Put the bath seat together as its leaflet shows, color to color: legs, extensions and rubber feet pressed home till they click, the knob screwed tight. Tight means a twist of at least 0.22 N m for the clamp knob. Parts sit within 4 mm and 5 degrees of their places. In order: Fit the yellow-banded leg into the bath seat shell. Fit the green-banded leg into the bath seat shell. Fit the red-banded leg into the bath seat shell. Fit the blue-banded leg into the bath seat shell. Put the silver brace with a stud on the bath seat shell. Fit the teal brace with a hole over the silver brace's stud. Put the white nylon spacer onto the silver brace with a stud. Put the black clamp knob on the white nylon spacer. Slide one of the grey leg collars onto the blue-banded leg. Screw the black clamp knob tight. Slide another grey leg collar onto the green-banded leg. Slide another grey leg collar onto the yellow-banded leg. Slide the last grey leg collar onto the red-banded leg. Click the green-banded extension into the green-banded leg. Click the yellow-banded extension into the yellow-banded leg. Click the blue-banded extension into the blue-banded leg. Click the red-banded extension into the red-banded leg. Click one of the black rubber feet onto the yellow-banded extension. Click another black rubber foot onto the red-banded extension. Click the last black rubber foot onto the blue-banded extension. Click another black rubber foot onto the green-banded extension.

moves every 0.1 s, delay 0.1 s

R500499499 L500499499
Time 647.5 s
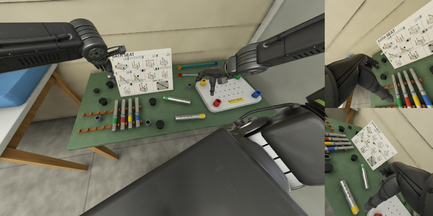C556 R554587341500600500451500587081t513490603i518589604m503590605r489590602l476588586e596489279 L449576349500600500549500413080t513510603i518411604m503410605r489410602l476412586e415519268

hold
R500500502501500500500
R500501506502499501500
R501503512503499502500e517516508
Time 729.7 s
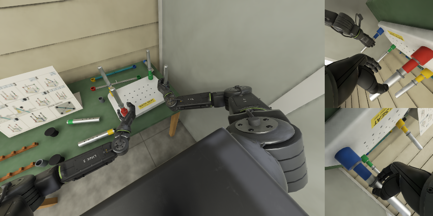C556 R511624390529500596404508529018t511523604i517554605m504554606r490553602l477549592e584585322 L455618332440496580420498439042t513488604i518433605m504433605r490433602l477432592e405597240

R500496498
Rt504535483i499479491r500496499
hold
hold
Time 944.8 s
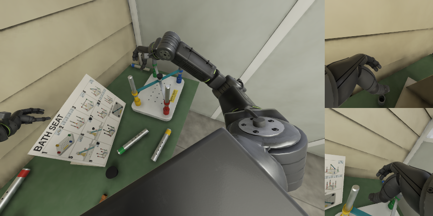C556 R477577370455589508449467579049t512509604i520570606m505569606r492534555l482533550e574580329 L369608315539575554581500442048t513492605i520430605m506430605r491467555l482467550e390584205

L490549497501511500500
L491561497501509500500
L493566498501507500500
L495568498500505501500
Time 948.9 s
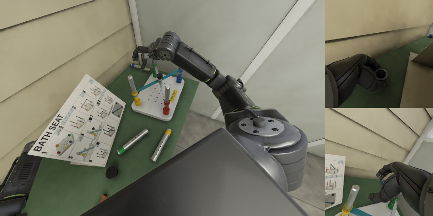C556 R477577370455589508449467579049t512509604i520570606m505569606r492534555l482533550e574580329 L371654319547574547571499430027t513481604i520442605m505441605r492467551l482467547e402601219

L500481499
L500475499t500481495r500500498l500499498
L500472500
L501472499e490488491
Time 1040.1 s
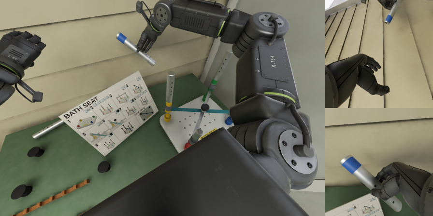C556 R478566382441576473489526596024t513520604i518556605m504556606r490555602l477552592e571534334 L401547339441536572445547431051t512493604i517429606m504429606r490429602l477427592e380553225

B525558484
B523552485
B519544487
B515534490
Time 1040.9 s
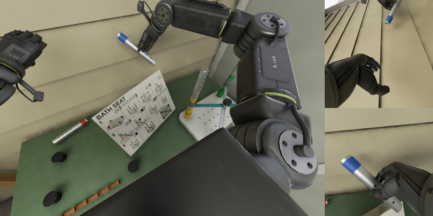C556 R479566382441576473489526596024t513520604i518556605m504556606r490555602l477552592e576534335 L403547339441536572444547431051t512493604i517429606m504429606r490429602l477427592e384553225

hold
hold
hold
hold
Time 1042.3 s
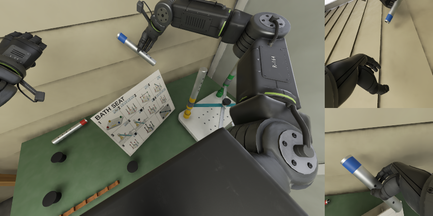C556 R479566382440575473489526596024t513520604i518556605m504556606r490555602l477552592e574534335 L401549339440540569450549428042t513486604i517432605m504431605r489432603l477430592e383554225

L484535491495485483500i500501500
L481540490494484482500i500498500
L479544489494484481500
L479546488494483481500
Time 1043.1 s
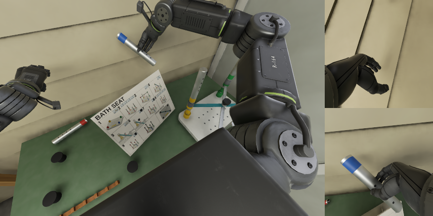C556 R479566382440575473489526596024t514520604i518556605m504556606r490554601l477552592e574534335 L389577332443571542497550413044t512489604i517432605m504432605r489432603l477430592e384563223

L476553487495483481500e503515498
L476553487495483481500
L476554487494483481500
L476554487494484481500
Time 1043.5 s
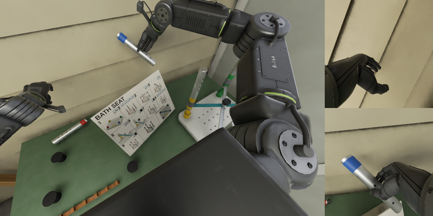C556 R479566382440575473489526596024t514520604i518556605m504556606r490554601l477552592e574534335 L381593328452583528523543412044t512489604i517432605m504432605r489432603l477430592e385568222

L476555488494484481500
L476556488494484481500
L476557488494484481500
L477558488494484482500e506514506
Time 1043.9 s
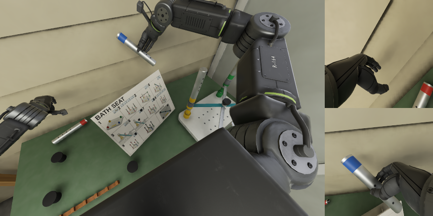C556 R479566382440575473489526596024t514520604i518556605m504556606r490554601l477552592e574534335 L374611324467593516545530416044t512489604i517432605m504432605r489432603l477430592e386573222

L477558488494483482500e506513508
L477559488495483482500
L479560489495483482500
L480560490495484482500
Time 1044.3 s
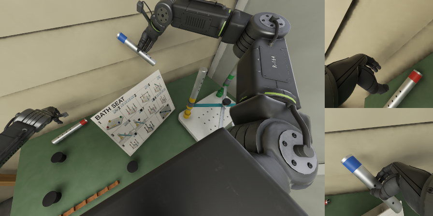C556 R479566382440575473489526596024t514520604i518556605m504556606r490554601l477552592e574534335 L368630320484599505564514424044t512489604i517432605m504432605r489432603l477430592e388577225

Rt501529489i498483494r500497499 L485553492496487485500
L490542494497490488500
L495527496498493493500
hold
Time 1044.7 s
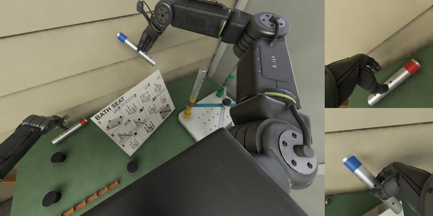C556 R479565382440576473489526596024t514520604i516556605m504556605r489554601l477552592e574534334 L364645318499600500574501432044t512489604i517432605m504432605r489432603l477430592e391582229

hold
hold
hold
L501508497
Rt500529489 L501517496500501500500
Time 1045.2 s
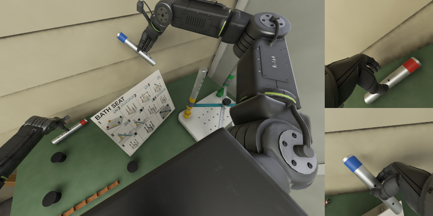C556 R479565382440575473489526596024t514520604i516556605m504556605r489554601l477552592e574534335 L364646318500600500575500434044t512489604i517432605m504432605r489432603l477430592e392583229

L502525495
L501527496
L501523498
L501518499
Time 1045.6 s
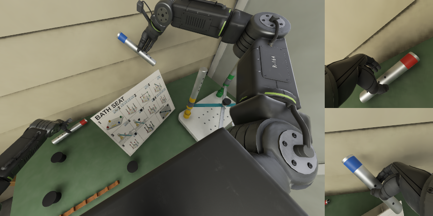C556 R479565382440575473489526596024t513520604i516556605m503556605r489554601l477552592e574534335 L364653317500600500574500433044t512489604i517432605m504432605r489432603l477430592e394586230

L501511499
hold
hold
hold
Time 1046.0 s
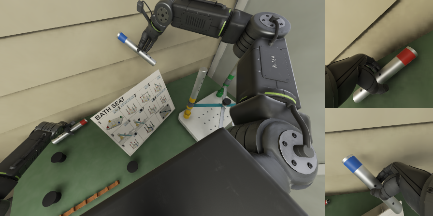C556 R479565382440575473489526596024t513520604i516556605m503556605r489554601l477552592e574534335 L364657317500600500574500433044t512489604i517432605m504432605r489432603l477430592e395587231

hold
Lt500495500i500505500m500505500r500505500l500505500
hold
Lt500495500m500505500r500505500l500505500
Rt499529489 Lt500496500i500504500m500505500r500506500l500505500
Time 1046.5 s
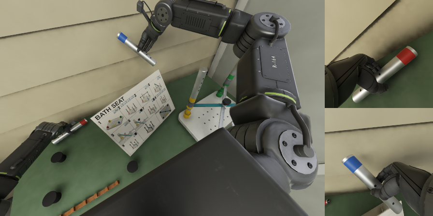C556 R479565382440575473489526596024t513520604i516556605m503556605r489554601l477552592e574534335 L364657317500600500574500433037t513485604i517436605m504436605r489436603l477434592e395587231

Lt500496500i500504500m500505500r500506500l500505500
Lt500496500i500504500m500505500r500506500l500505500
Lt500496500i500504500m500505500r500506500l500505500
Lt500501500i500504501m500506500r500501499l500505500
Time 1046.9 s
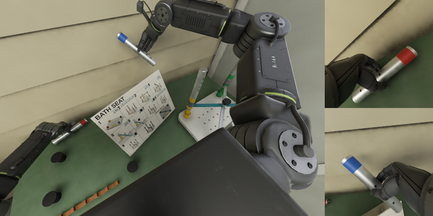C556 R479565382440575473489526596024t512520604i516556605m503556606r489554601l477552592e574534335 L364657317500600500574500433029t513482605i517440605m504441606r489442603l477440592e395587231

Lm500500499l500505500
Lt500492499i500502500m500502499r501502499
Lt501479495i500506498m500504498
Lt503469490i500512496m500507498
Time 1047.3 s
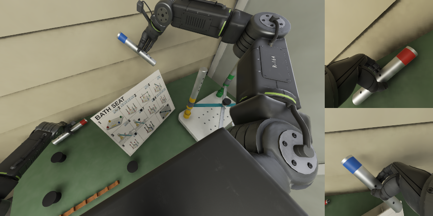C556 R479565382440575473489526596024t512520604i516556605m503556606r489554601l477552592e574534335 L364657317500600500574500433027t513482605i517442606m504443605r489443602l477445592e395587231

L500497499t503470489i500514495m500509497r500504499
L500493499t502470489i499516495m500511497l500502500
L500489499r500505499e496493500
L501485499t501471489
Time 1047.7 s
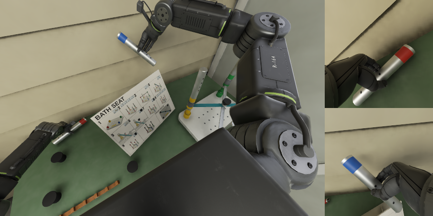C556 R479566382440575473489526596024t512520604i516556605m503556606r489554601l477552592e574534335 L364657317500600500574500433024t514479604i517442605m503443606r489443602l477446592e394587231

L501478499
Rt502529489r501497499 L500470499
L501465500
L500463499
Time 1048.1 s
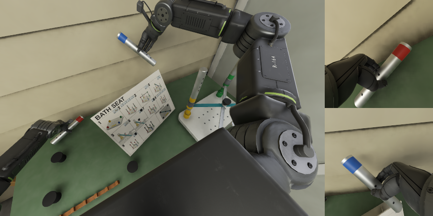C556 R479566382440575473489526596024t512520604i516556605m503556606r490555601l477552592e574534335 L364650317500600500574500433024t514479604i516442605m503443606r489444602l477447592e392583229

L501470499
L500480499
Lt499472489i501517495m501510496r501505499
hold
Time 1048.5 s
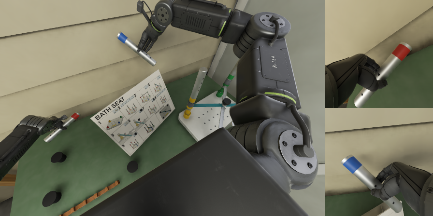C556 R479566382440575473489526596024t512520604i516556605m503556606r490554601l477552592e574534335 L364641317500600500574500433024t514479604i517442605m503443606r489444602l477447592e390580227

hold
L501499499
hold
L499493500501501501500
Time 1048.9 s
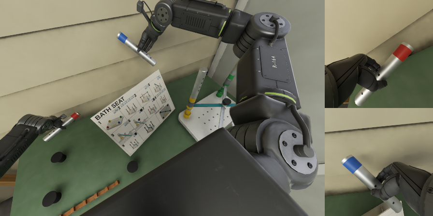C556 R479566382440575473489526596024t512520604i516556605m503556606r490554601l477552592e574534335 L364641317500600500574500433024t513479604i518443605m504443606r490444603l477447592e390580227

L496482502504503503500
L490466504507506506500
L485451505509508509500
L480440503510509512500e489478484
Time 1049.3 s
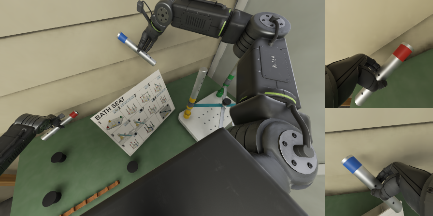C556 R479566382440575473489526596024t512520604i516556605m503556606r490554601l477552592e574534334 L362633318495600505571507430024t513479604i518443605m504443606r490444603l477447592e388578225

L478434501511508515500e489477481
L476433497511507516500e489476479
Ri501484495m500490496r500498500 L476433493510506517500
L475433489509505517500
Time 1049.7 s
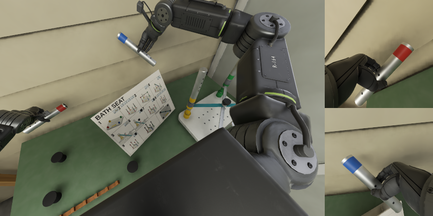C556 R479566382440575472489527596024t512520604i516556605m503556606r490554601l477552592e574534335 L355616319482597516563524426024t513479604i518443605m504443606r490444603l477447592e385571218

L476433486508504518500
L476434484508503518500
L477435481507502519500
L480442481506501517500i499515495r500506498
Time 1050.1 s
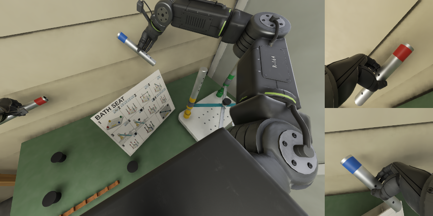C556 R479565382440575473489526596024t512520604i518556605m503556606r490555602l477552592e574534335 L346593315463589526553543427024t513479604i518443605m504443606r490444603l477447592e383565210

L484451483504501514500
L489466487503500510500
Rt503529489r500496499 L495480492
L498491495501500503500
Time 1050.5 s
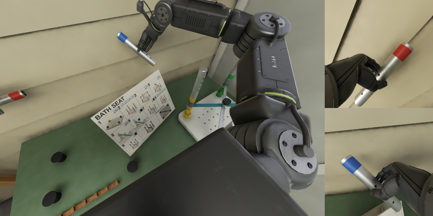C556 R479565382440575473489526596024t512520604i518556605m503556606r490555602l477552592e574534335 L341581311453583530546552428024t513479604i518443605m504443606r489444602l477447592e383561206

L500496498
hold
hold
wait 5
B498499497
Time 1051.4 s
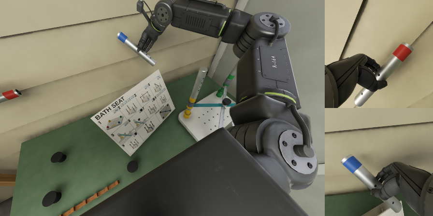C556 R479565382440576473489526596024t513520604i518556605m503556606r490554602l477552592e574534335 L341579310452582530545553428024t513479604i518443605m504443606r489444602l477447592e383561205

B492497488
Lt498471489 B483495474
B473493461
B464491449
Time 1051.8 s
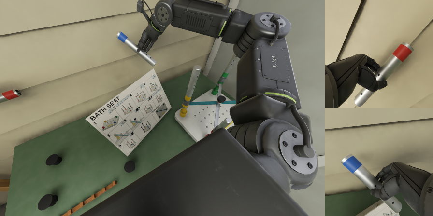C556 R479565382441576473489527596024t513520604i518556605m503556606r490554602l477552592e572534336 L341580310452582530545553428024t513480605i518443605m504443606r489444602l477447592e383561203

L504497498 B457489438
B452488429
B448487424
B446487421
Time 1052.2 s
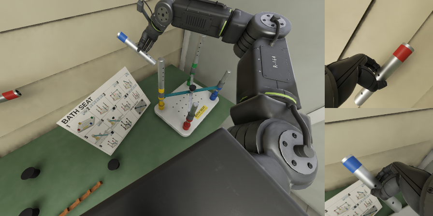C556 R479565382440575472489527596024t513520604i518556605m503556606r490554602l477552592e574534334 L341579310452582530545553428024t513480605i518443605m504443606r489444602l477447592e383561204

B446487420
B447487422
B450487428
B455488435
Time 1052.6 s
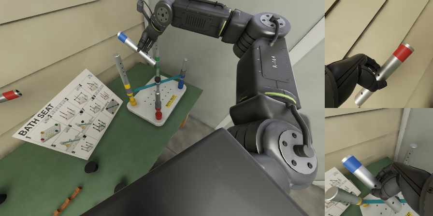C556 R478565382440575473489526596024t513520604i518556605m503556606r490554602l477552592e573534335 L341579310451582530545553428024t513480605i518443605m504443606r489444602l477447592e382561205

B462490444
B470492456
B479494469
B488497483
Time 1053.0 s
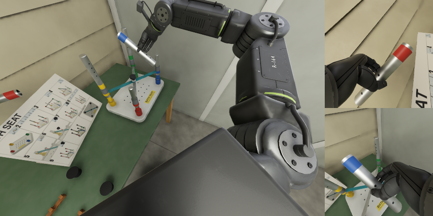C556 R478565383440575473489526596024t513520604i518556605m503556606r490554602l477552592e573534335 L340579311451582530545553428024t513480605i518443605m504443606r489444602l477447592e382561206

hold
hold
hold
hold
